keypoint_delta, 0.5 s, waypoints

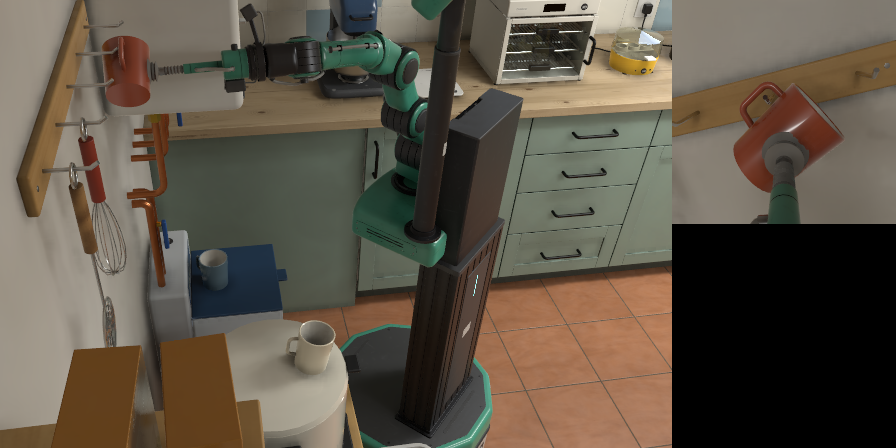R -313 545 1140, -97 2 -23, -23 17 96, 0. Camera 1419, 2 61 80, 100 -3 0

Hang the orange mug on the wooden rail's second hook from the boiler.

R485504496500498501500497501
